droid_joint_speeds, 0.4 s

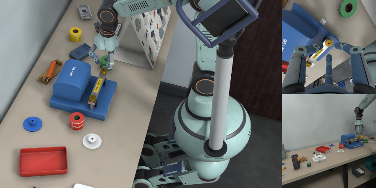R joints 1 -2 114 0 58 172, 367 -6 148, -1 0 -100, -99 -12 1, 36, tips 0 -26 146, 22 13 146, -22 13 146. Torso joints 166. Camera 182 1252 1354, 1 -68 -73, -98 -16 13

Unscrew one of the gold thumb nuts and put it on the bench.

[0.00, 0.02, 0.01, 0.00, -0.04, 0.00, 0.74, 0.000, 0.000, 0.000, 0.000, 0.000, 0.000, 0.000, 0.000, 0.000, 0.000]
